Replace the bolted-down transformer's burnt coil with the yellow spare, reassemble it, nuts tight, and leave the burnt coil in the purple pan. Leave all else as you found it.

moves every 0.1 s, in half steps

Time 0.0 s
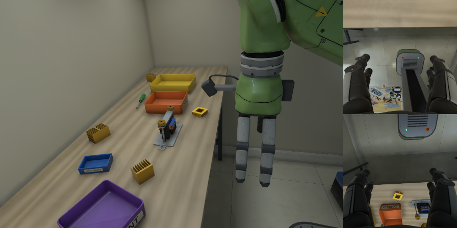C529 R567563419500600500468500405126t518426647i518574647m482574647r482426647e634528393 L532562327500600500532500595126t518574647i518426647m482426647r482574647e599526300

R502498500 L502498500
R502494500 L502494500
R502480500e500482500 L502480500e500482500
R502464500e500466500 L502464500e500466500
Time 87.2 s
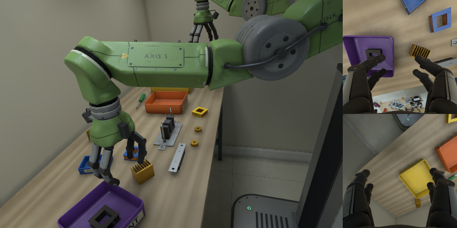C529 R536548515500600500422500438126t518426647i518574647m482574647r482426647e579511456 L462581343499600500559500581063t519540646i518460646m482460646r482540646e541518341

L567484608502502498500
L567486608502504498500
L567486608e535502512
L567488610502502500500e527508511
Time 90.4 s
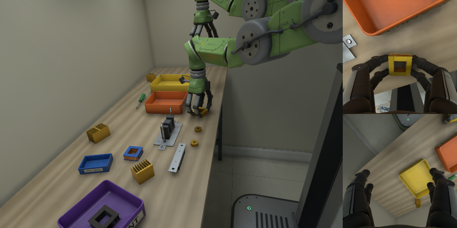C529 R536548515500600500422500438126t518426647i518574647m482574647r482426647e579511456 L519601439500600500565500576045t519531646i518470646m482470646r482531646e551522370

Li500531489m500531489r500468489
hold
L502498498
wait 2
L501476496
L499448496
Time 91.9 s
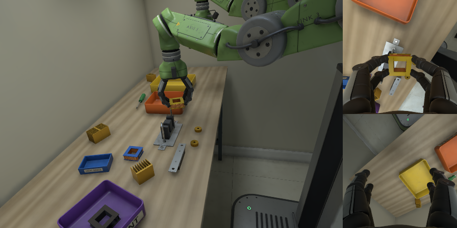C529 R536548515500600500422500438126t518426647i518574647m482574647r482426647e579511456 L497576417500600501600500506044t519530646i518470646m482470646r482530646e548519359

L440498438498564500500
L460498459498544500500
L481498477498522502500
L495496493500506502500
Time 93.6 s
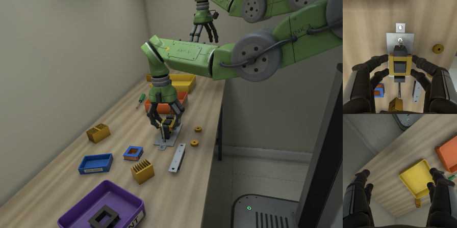C529 R536548515500600500422500438126t518426647i518574647m482574647r482426647e579511456 L487592407501600499596498471046t519531646i518469646m482469646r482531646e544526357

L502524498t500501500i500499500m500499500r500501500
L502512498t500502500i500498500m500498500r500502500
Lt500506500i500494500m500494500r500505500
Lt500508500i500492500m500492500r500508500
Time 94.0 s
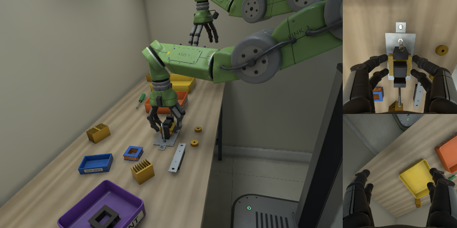C529 R536548515500600500422500438126t518426647i518574647m482574647r482426647e579511456 L487596407501600499596499471055t519536646i518465646m482465646r482535646e544527357

Lt500506500i500494500r500506500
hold
L502496498m500499500
L502478498
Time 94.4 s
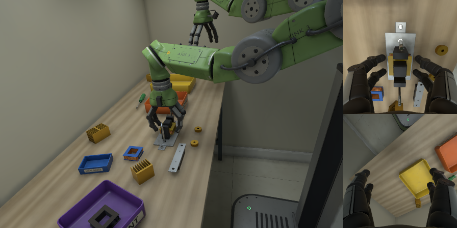C529 R536548515500600500422500438126t518426647i518574647m482574647r482426647e579511456 L487596407501600499596499471063t519540646i518461646m482460646r482539646e544527357

L500456498
L495430493
L485414483
L460430461
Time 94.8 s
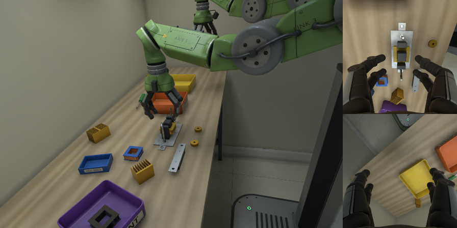C529 R536548515500600500422500438126t518426647i518574647m482574647r482426647e579511456 L484580405501600500596500471063t519540646i518461646m482460646r482540646e544522357

L436456439500500500500
L421482427
L419500426
L426526430
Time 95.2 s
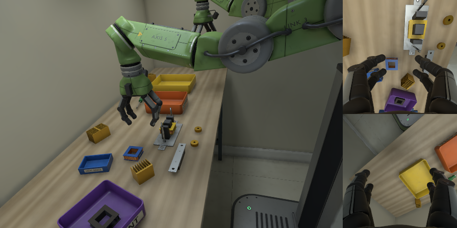C529 R536548515500600500422500438126t518426647i518574647m482574647r482426647e579511456 L467577390501600500596499471063t519540646i518461646m482460646r482540646e536520355

L438542440
L457544457499498504500
L477536474
L492520489500500502500
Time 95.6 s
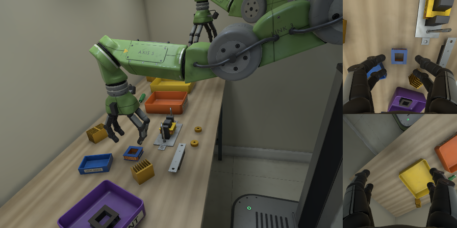C529 R536548515500600500422500438126t518426647i518574647m482574647r482426647e579511456 L458586382501600500596499472063t519540646i518461646m482460646r482540646e530522354

hold
L502500500
hold
L502504498
L502522498
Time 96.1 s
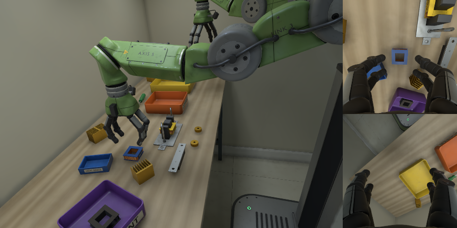C529 R536548515500600500422500438126t518426647i518574647m482574647r482426647e579511456 L458587382500600500596500472063t519540646i518461646m482460646r482540646e530522353

L500540498
L500548498
L500548498t500497500i500503500m500503500r500497500
L502538498t500492500i500508500m500508500r500492500
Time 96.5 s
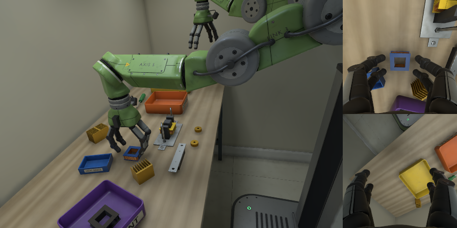C529 R536548515500600500422500438126t518426647i518574647m482574647r482426647e579511456 L458596382501600500596499472063t519540646i518461646m482460646r482540646e529525354

L502524498t500488500i500512500m500512500r500488500
L502512498t500498500i500503500m500503500r500497500
Lt500492499i500513498m500513498r500487498
Lt500484496i500524493m500524493r500476493
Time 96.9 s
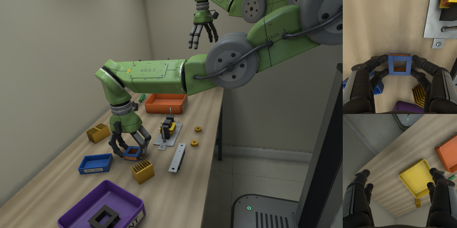C529 R536548515500600500422500438126t518426647i518574647m482574647r482426647e579511456 L458600381500600500596500472048t519532646i518468646m482468646r482532646e529526354

Lt500477493i500533488m500533488r500467488
L502496500i500531489
L502480500m500531489r500469489
L502456502
